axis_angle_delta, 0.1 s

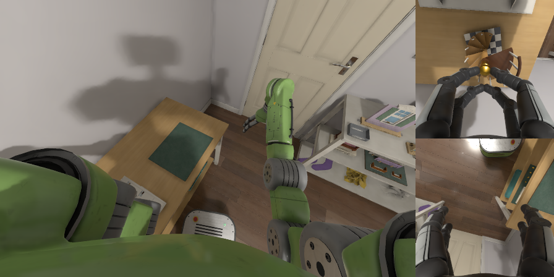R 569 -177 277, 0 0 -100, 0 100 0, 126, tips 18 -74 147, 18 74 147, -18 74 147, -18 -74 147. L 65 675 229, 2 7 -100, -95 32 0, 15, tips 18 16 146, 18 -16 146, -18 -6 145, -18 4 146. Base. Camera 102 15 873, 53 9 -85, 17 -99 0

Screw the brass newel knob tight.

right position: 0.0 0.0 0.0
left position: 0.6 -0.6 0.0; rotation: 0.00 0.00 -1.00 29.0; gripper: 0.0; thumb: 0.0 -1.6 -0.8; index: 0.0 2.5 -1.2; middle: 0.0 2.2 -1.2; ring: 0.0 -2.2 -1.3
base: 0.0 0.0 0.0
